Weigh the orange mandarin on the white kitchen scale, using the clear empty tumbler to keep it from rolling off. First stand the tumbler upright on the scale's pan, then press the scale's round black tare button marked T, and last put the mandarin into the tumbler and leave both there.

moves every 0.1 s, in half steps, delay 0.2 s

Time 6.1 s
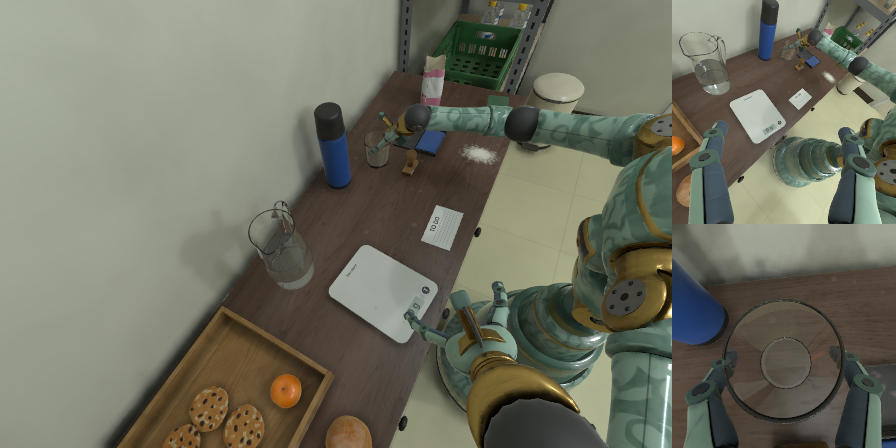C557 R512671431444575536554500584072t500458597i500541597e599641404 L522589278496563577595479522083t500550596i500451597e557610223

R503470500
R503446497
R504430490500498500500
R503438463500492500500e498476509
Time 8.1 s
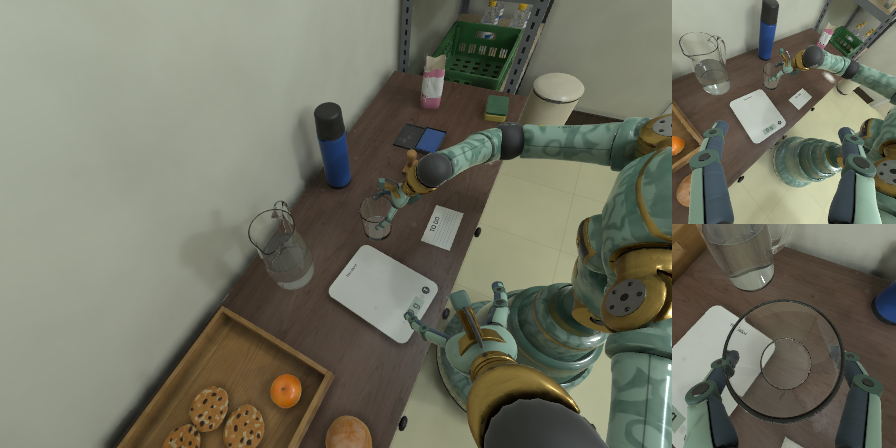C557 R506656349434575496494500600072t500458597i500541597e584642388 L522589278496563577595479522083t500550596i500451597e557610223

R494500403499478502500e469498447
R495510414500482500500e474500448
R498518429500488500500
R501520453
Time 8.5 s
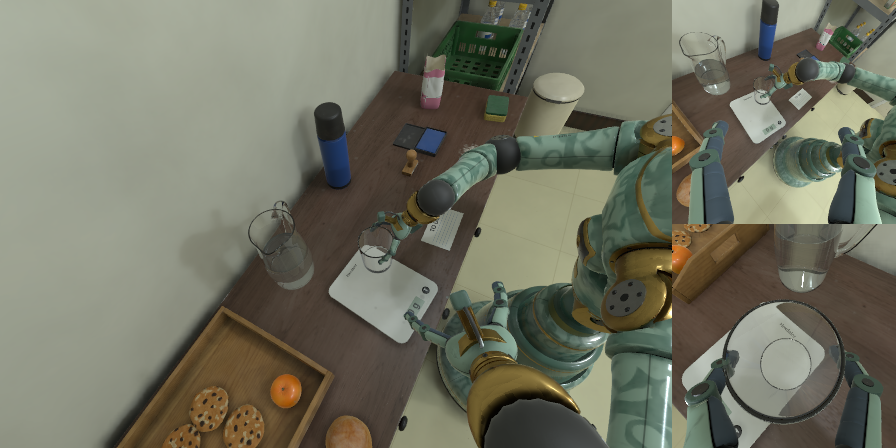C557 R504658329436575487480500598072t500458597i500541597e578641378 L522589278496563577595479522083t500550596i500451597e557610223

R502520473
R502510489
hold
hold
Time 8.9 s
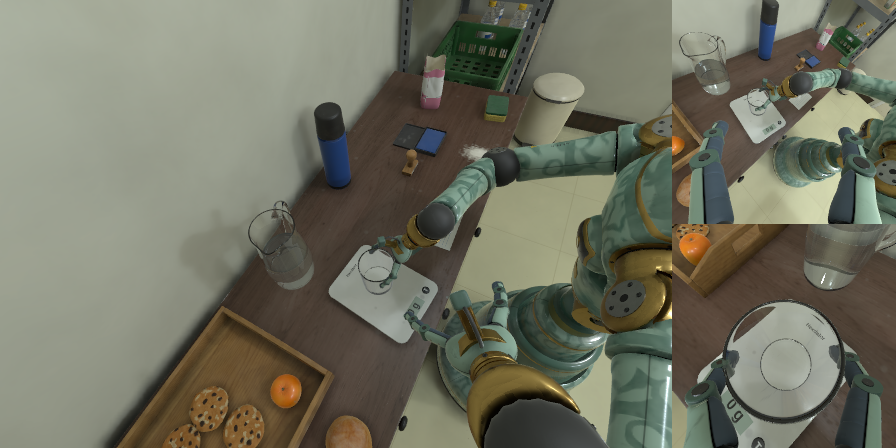C557 R504661324436575486479500598072t500458597i500541597e576643373 L522589278496563577595479522083t500550596i500451597e557610223

R504506501
R503514503
R503516503
R504514501
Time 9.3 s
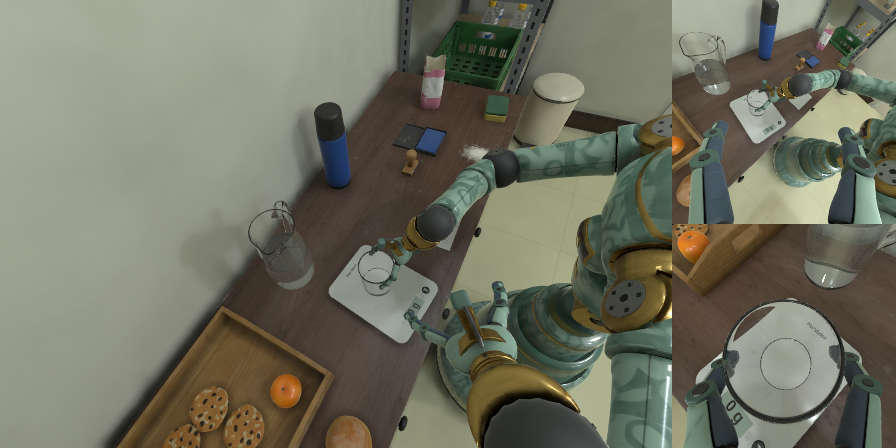C557 R504663324436575486479500598072t500458597i500541597e577644372 L522589278496563577595479522083t500550596i500451597e557610223

R504510501
R502508501t500514501i500476500
R502504501t500505501i500492501
Rt500499500i500501500
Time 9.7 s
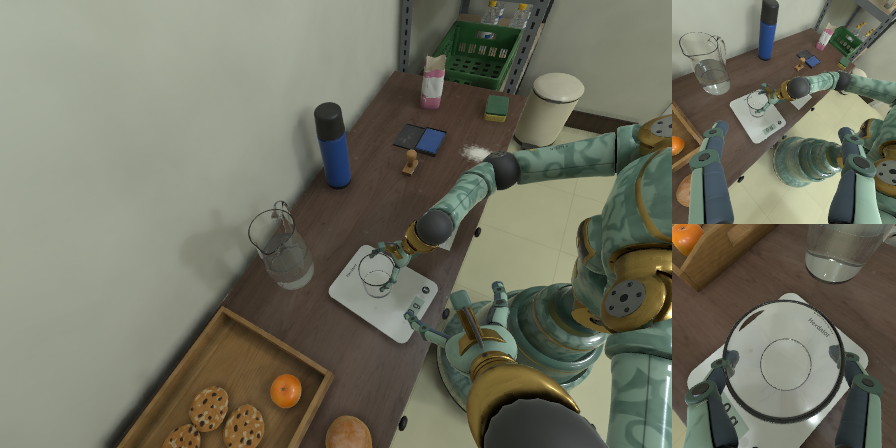C557 R504666324436575486479500598072t500458597i500541597e577646372 L522589278496563577595479522083t500550596i500451597e557610223

Rt500497500i500503500
Rt500496500i500505500
Rt500487495i500514496
Ri500511497
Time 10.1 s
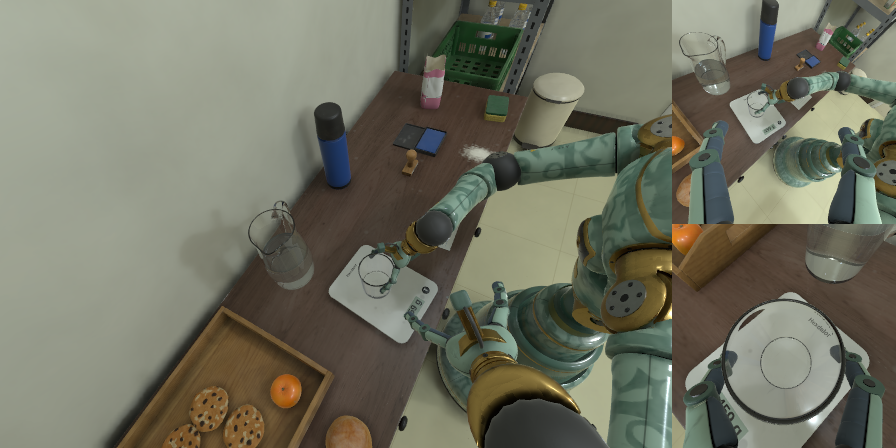C557 R504666324436575486479500598080t500454596i500544597e577646372 L522589278496563577595479522083t500550596i500451597e557610223

Rt500493497i500507497
Rt500499500
hold
hold
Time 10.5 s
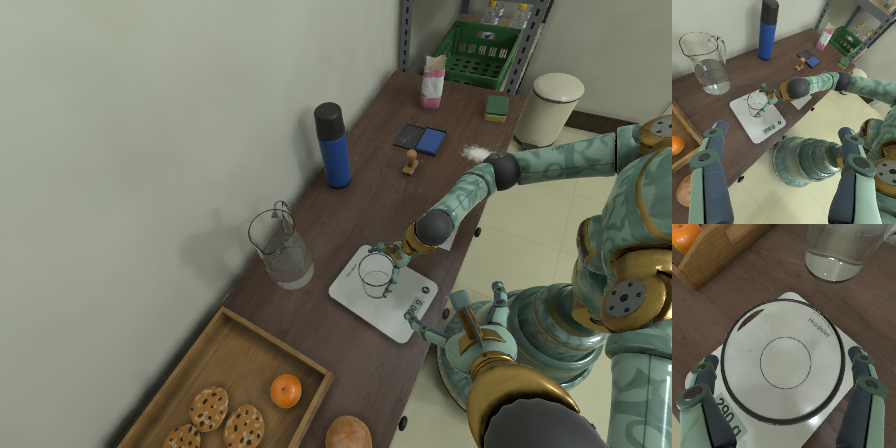C557 R504667324436575486479500598083t500444592i500555593e577646372 L522589278496563577595479522083t500550596i500451597e557610223

hold
hold
hold
R513490503 L498508499499496502500t500495500i500505500
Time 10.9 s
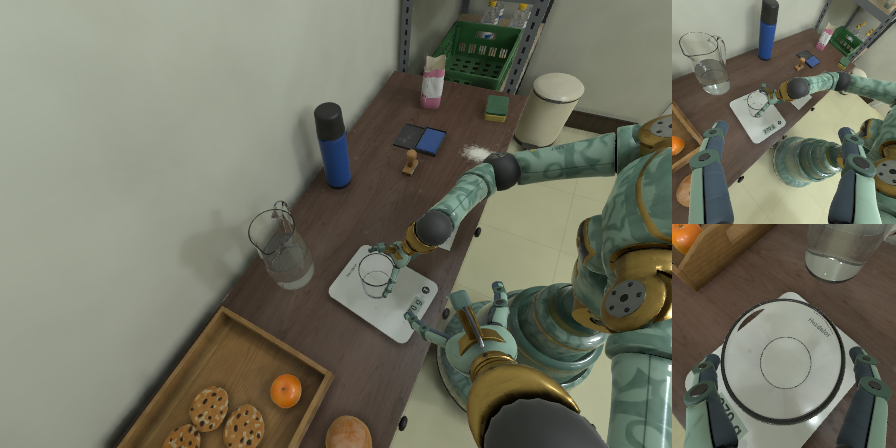C557 R504667324436575486479500598083t500444593i500555593e577646372 L522589278496563577595479522083t500550596i500451597e557610223

R523480504 L489518498499490502500
R535472509 L477534496497482500500t500495500i500505500
R543464508t500508504i500496503 L467548495494472500500t500496501i500507502
R547468509e509492529 L458560493493466502500t500480502i500531501
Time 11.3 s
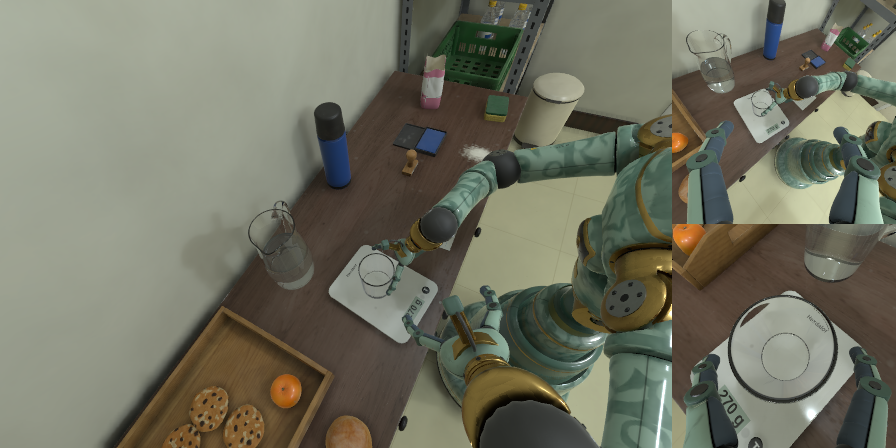C557 R509662325436575486479500598083t500444593i500555593e578646375 L517594277488565575593480532077t500544597i500456597e556615224

R547474509i500495503 L453566493493464502500t500493502i500512502
R547486507i500493502 L451568492494464500500t500479499i500532494
R547500501501498498500t500501500i500493501 L451568492494464500500t500511497i500483497
R542516494501496498500t500501499i500494500 L453568493492462501500i500480498
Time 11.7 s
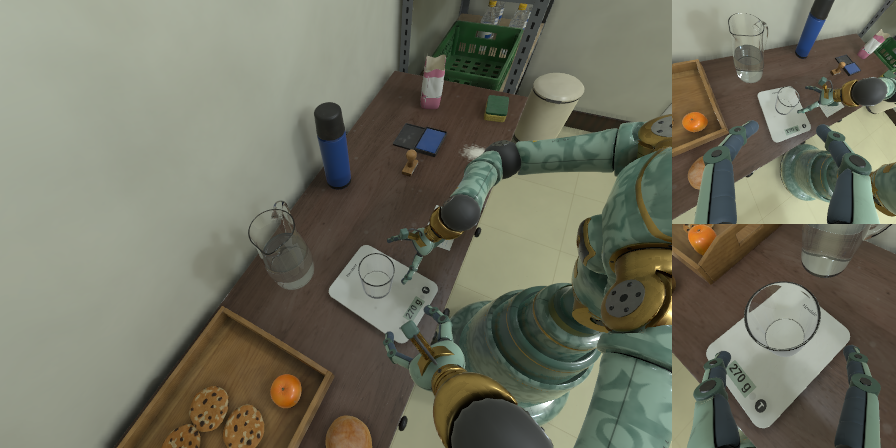C557 R518658327436575486479500598083t500452597i500548597e581645381 L506609275469568567581482556033t500526599i500483598e554627226

R538526490501494498500t500503500i500495500 L453568493492462501500t500515498
R535530490500494497500t500505500i500495500 L451568492493464502500
R533532489500496497500t500505500i500495500 L450568494493464502500
R535532488501496498500t500504500i500495500 L450566494493462502500
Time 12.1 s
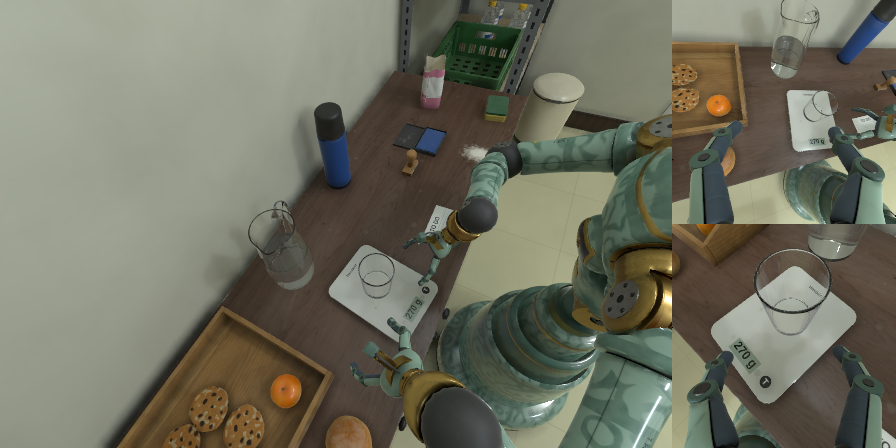C557 R526664325438576484475500597074t500456597i500541597e584650383 L495624273452571552563486577073t500542596i500459597e555636228

R536532489501494498500t500503500i500495500 L451566492493462502500
R535534490500494497500t500503500i500495500 L453566493493462502500
R533532489500496497500t500503500i500495500e513514503 L451568495493464499500
R528526490501496498500t500503500i500495500 L450568494493464499500
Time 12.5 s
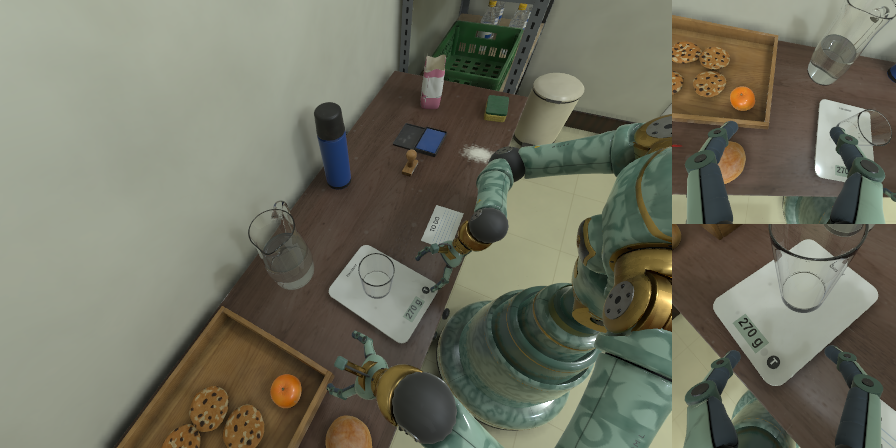C557 R532671322439577482472500596065t500460597i500536597e588655383 L485637271441573535542490590074t500543596i500458597e556640228

R522520493501496498500t500503500i500495500 L450566494493462502500
R514510496t500503500i500495500 L450566494493462502500
Rt500503500i500495500 L451566492493464502500
Rt500504500i500495500 L453562493493466502500
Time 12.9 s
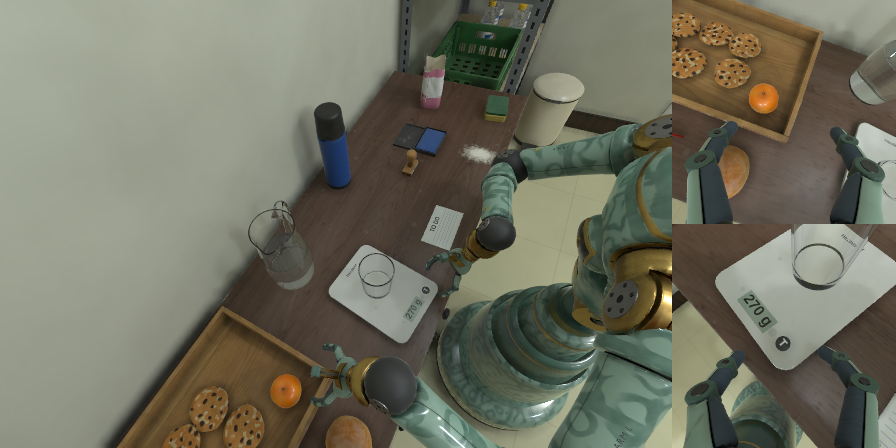C557 R537675321441578481469500595055t500464597i500530597e590657383 L473652269434574514516495599074t500543596i500458597e552640231

Rt500504500i500495500 L459556496494470500500
Rt500504500i500495500 L473540498496478502500
Rt500504500i500495500 L486524498497486500500
Rt500503500i500495500 L496510499
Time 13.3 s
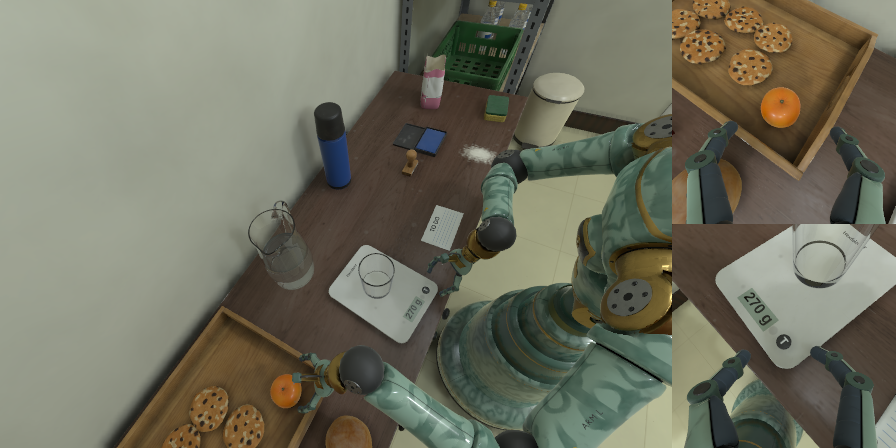C557 R536675321441578481469500595045t500469597i500525597e590657383 L464664268432573496494499600074t500543596i500458597e547646240

Rt500503500i500495500 L500502500500498500500
Rt500504500i500495500 L503498500
Rt500505500i500495500
Rt500505500i500495500
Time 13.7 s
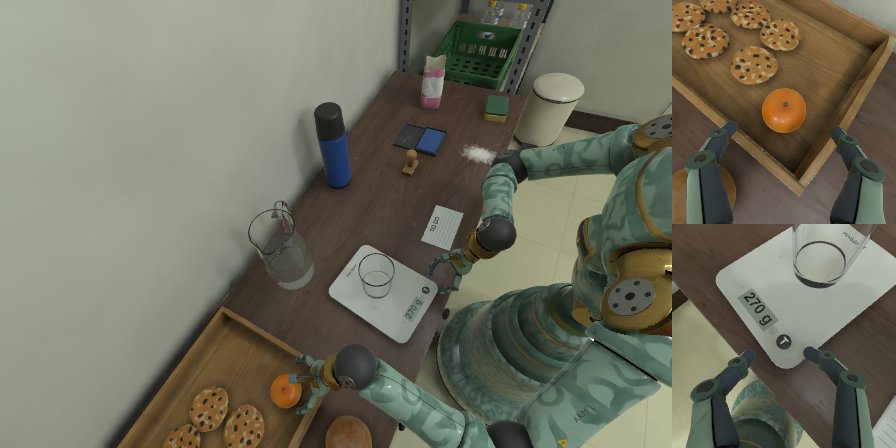C557 R536675321441578481469500595035t500473597i500519597e590657383 L462666268433574494491500600074t500543596i500458597e547647241

Rt500505500i500495500
Rt500505500i500495500 L504496501
Rt500505500i500495500 L506494500
Rt500506500i500495500
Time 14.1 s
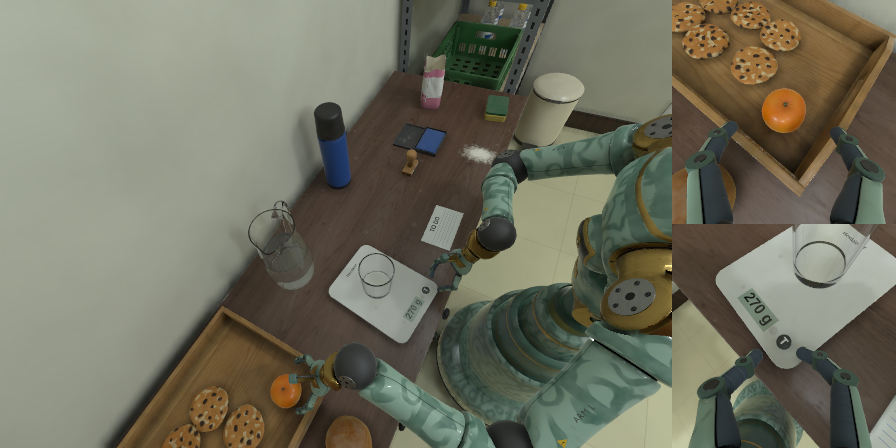C557 R536675321441578481469500595022t500480597i500513597e590657383 L463666268433574494491500600074t500543596i500458597e547647241

Rt500506500i500495500
Rt500506500i500495500 L504498501
Rt500506500i500495500
Rt500506500i500495500
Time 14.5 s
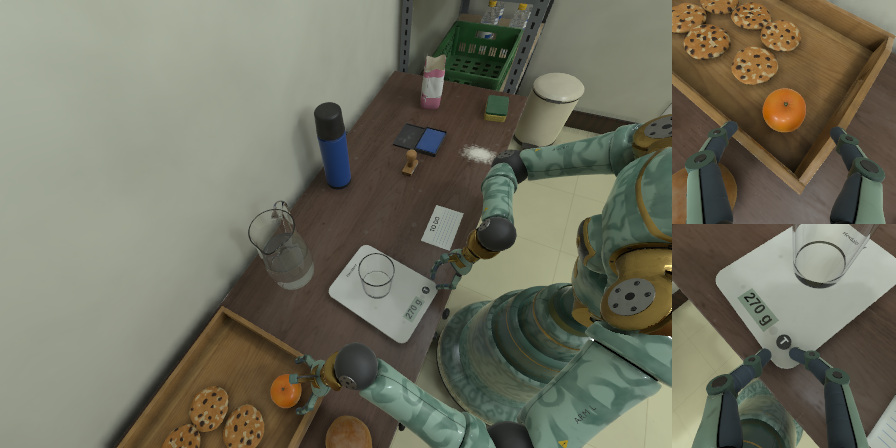C557 R536675321441578481469500595009t500487597i500507597e590657383 L463666268433574494491500600074t500543596i500458597e547647241

Rt500506500i500495500
R500504500t500506500
R494512498t500506500
R488518495t500504498i500494497
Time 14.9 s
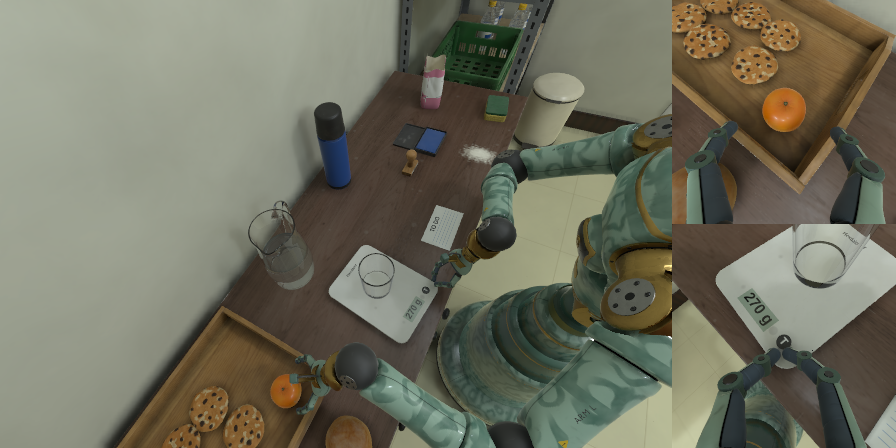C557 R536676321441578481469500595000t500494597i500503597e590657383 L463666268433574494491500600074t500543596i500458597e547647241

R484526494t500509495i500486492
R487528497t500505497i500491496
R493524499
R498516499
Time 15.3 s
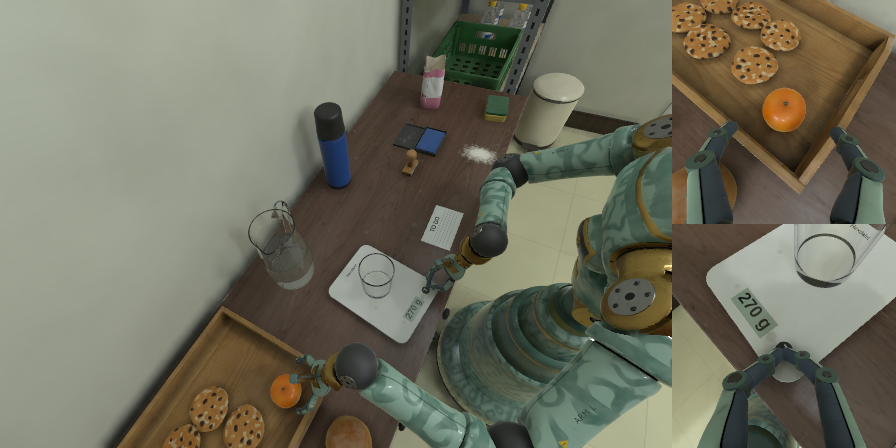C557 R533681320441578481469500595000t500495596i500502597e590658381 L463666268433574494491500600074t500543596i500458597e547647241

R503512500t500504498i500493496
R503510500
Rt500509495i500486492
R504504501t500515492i500478486
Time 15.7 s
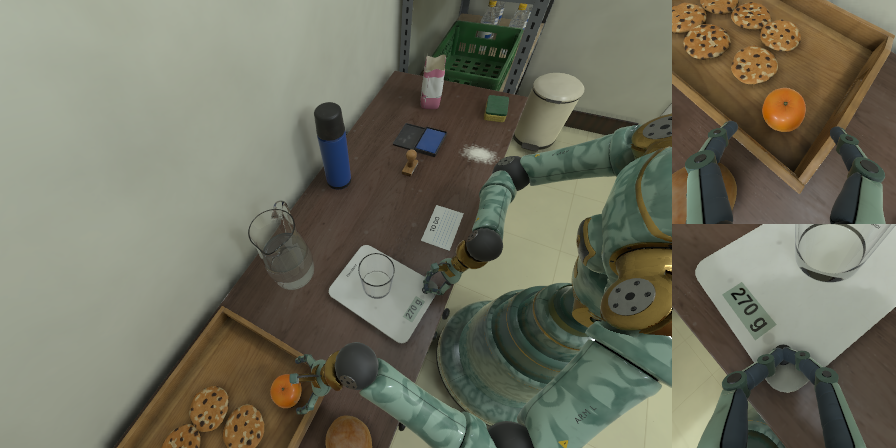C557 R532683319440578481469500595000t500495596i500503597e591659381 L463665268433574494491500600074t500543596i500458597e547647241

R504496501t500516491i500476484
R506484502
R509468502e489484506
R509462502i500477483e488480508
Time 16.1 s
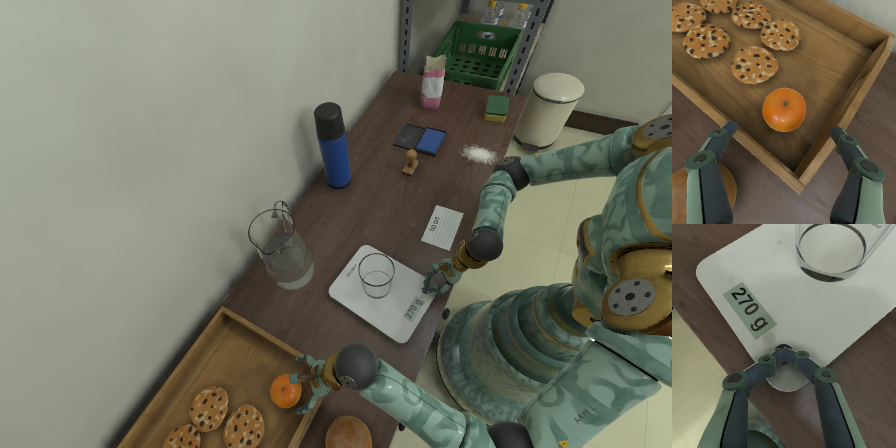C557 R533682319441578481469500595000t500497596i500502597e591659381 L463666268433574494491500600074t500543596i500458597e547647241

R506468502
R504480501t500515491
R503490500
hold
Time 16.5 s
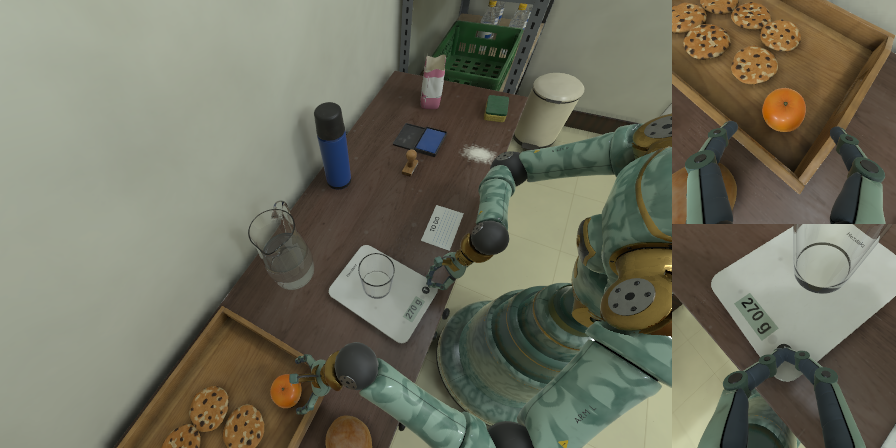C557 R534676320441578481469500595000t500497596i500502597e589656382 L463666268433574494491500600074t500543596i500458597e547647241

hold
R508488509500502500500t500509495i500485491 L494506500
R513476519499506502500t500502499i500494497 L486518498
R524458534499512502500 L474534499
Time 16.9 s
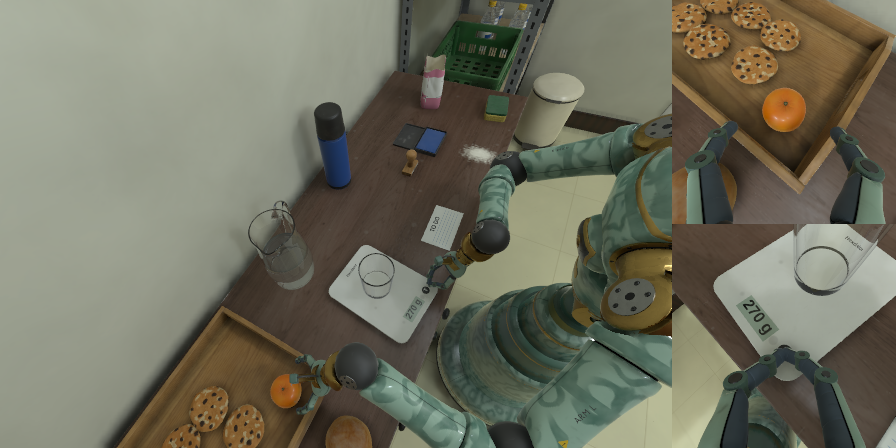C557 R534675320441578482470500595000t500497596i500502597e589656382 L462666267433574494491500600074t500543596i500458597e547647241

R533444550499516502500i500494497 L469546499
R540444567500518503500t500503498e520480547 L472546499499500502500
R547450577500520503500e531480556 L477542499t500494500i500504500
R550462580500520503500e542484555 L484534500
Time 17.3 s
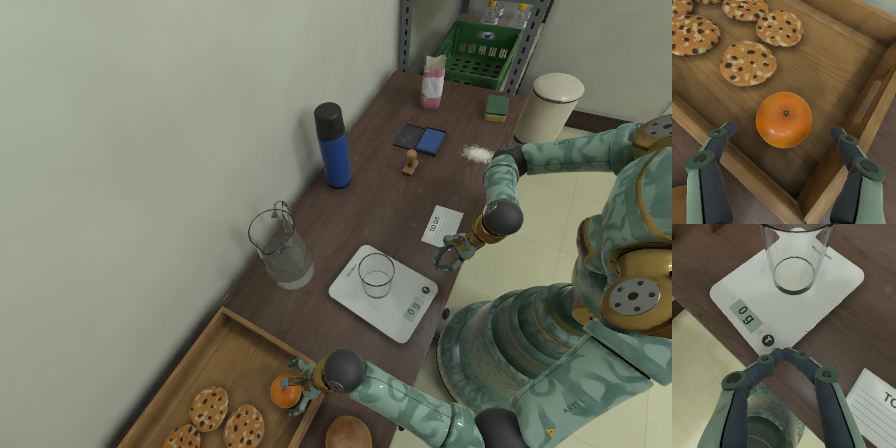C557 R541664333437577489482500598000t500495596i500502597e592653390 L455677267432573494491500600073t500542596i500458597e544650247

R548474573499518502500i500495497e548488552 L490524499i500504500
R537482556500514500500 L497512497t500498500i500504500
R522488535500508500500t500503498 Li500504500
R510494516 L503498500t500498500i500504500
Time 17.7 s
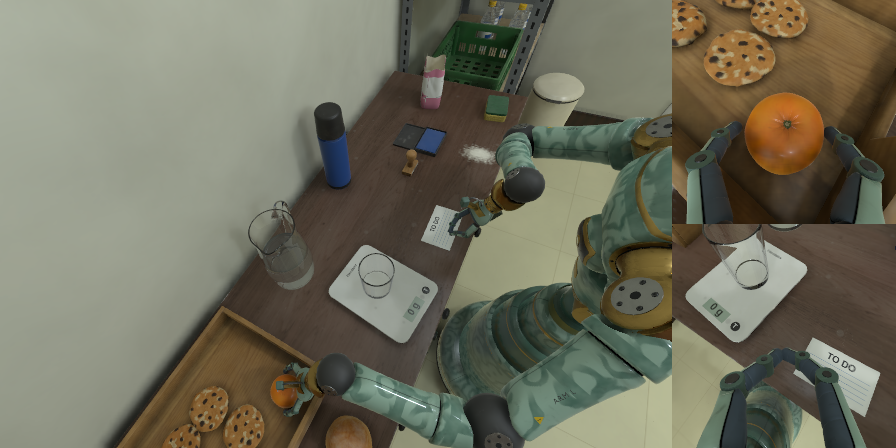C557 R549658347436577496494500600000t500495596i500502597e601650400 L453681267432573494491500600062t500537596i500463597e543651251

Lt500498500i500504500
R503500500 Lt500497500i500504500
Lt500497500i500505500
Lt500499500i500503500
Lt500494501i500510500
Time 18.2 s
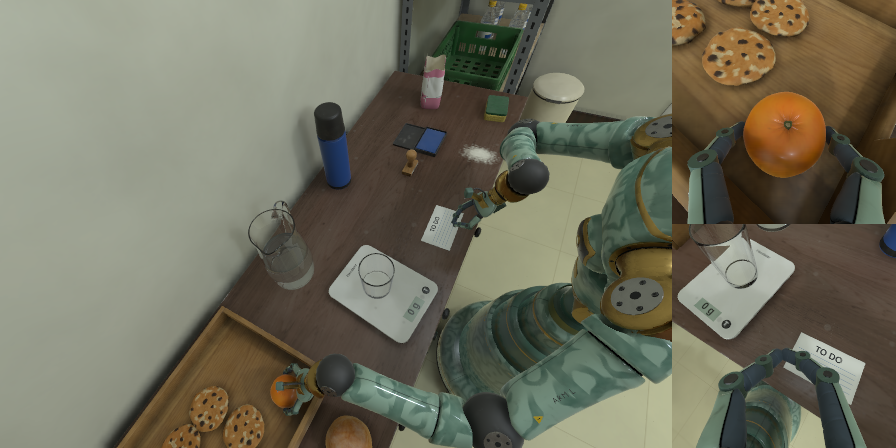C557 R550658348436577496494500600000t500494595i500502596e602650402 L453681267432573494491500600057t500535596i500467597e543651251

Lt500491500i500514499
hold
L504496501t500490500i500515499
L503484500
L503466500
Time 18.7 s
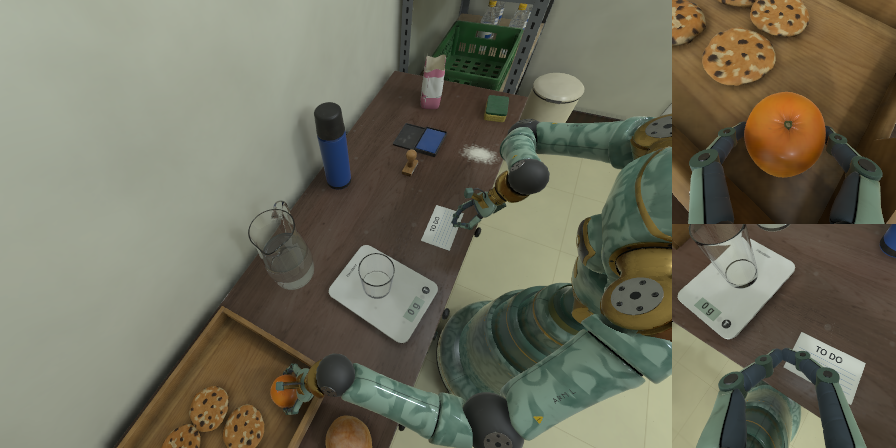C557 R550658348436577496494500600000t500494595i500502596e602650402 L453681267432573494491500600054t500534597i500469597e543651251

L502440501
L504420501e487478499
L504408501e486476501
L509406505
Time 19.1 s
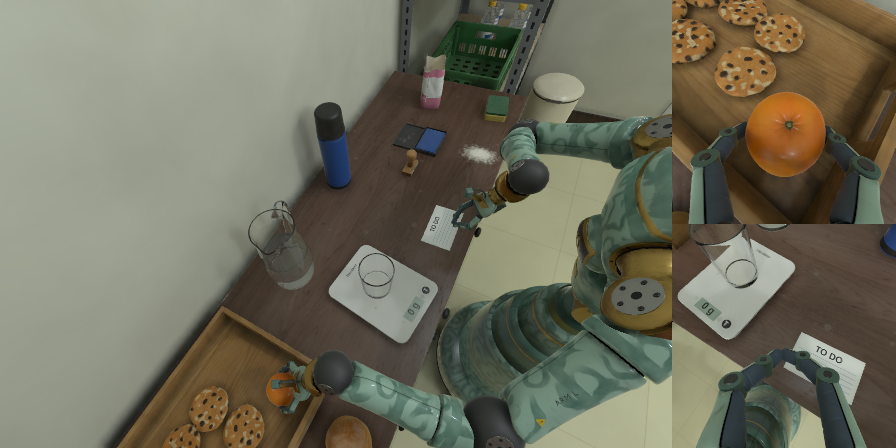C557 R550658348436577496494500600000t500494595i500502596e602650402 L453670267432573494491500600054t500534597i500469597e542648249

Ri500496498 L522412517500504500500
L542422531501510498500
Rt500502499 L564450548500516497500
L581476562498520496500
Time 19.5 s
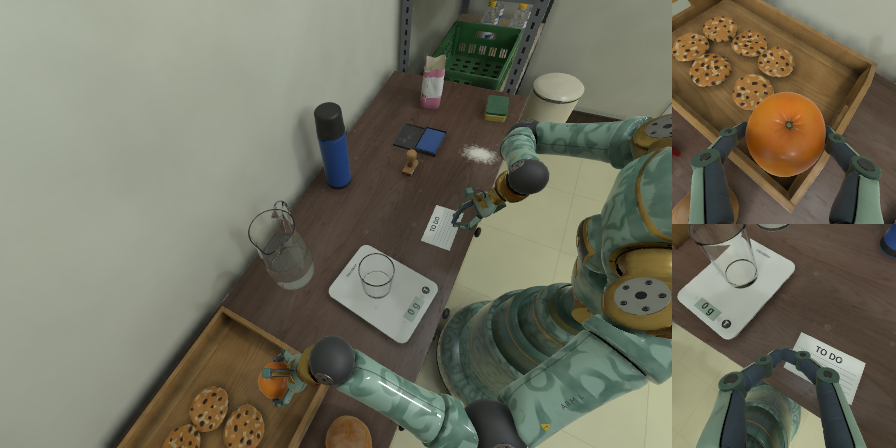C557 R550658348436577496494500600000t500495595i500502596e602650402 L459651272433574497496500600054t500534597i500469597e540642247

L587492570498522496500e517514486
L589496572500522497500e514518493
L589498572500522497500e510516498
L589498572501522496500e505514504
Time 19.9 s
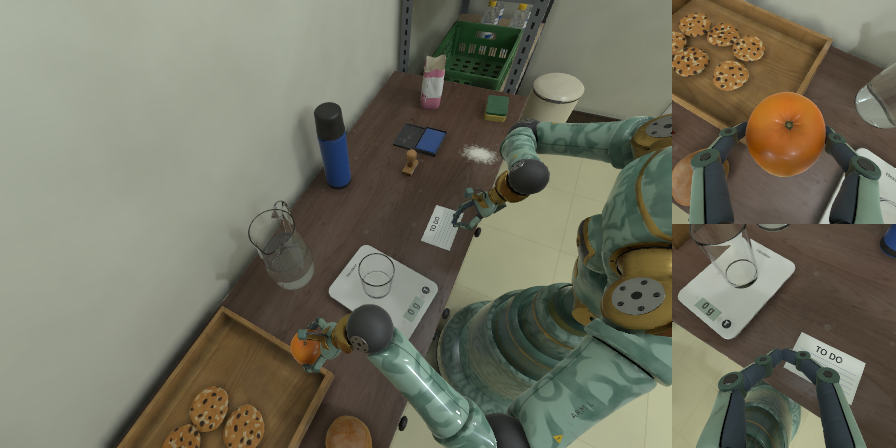C557 R550658348436577496494500600000t500494595i500502596e602650402 L474649285434575506510501600054t500534597i500469597e544644243

L589498572500522494500e499516513
L590498570498522496500e496518520
Rt500503499 L589496572500522497500e490508521
L587498570500520497500e484496521
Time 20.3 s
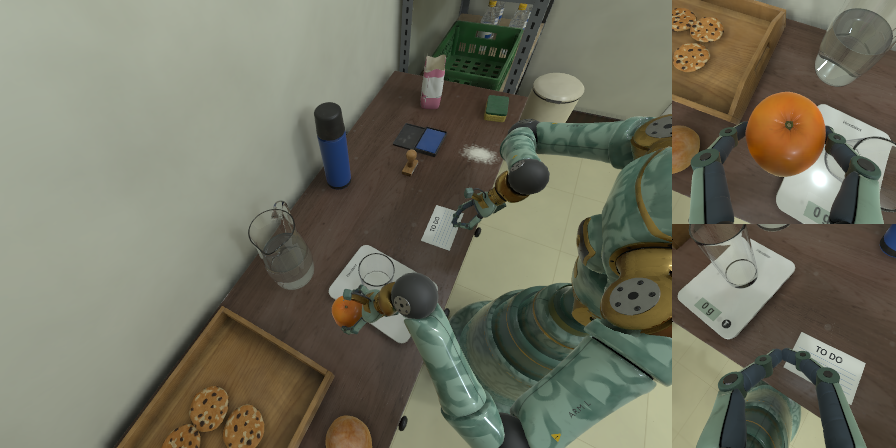C557 R550658348436577496494500600000t500494595i500502596e602650401 L495649302439578517528501596054t500534597i500469597e544648245

L583498566500520497500e479486521
L575498560500518497500e476482524
L556498543500514497500e480488523
L535498527500508497500e487492518
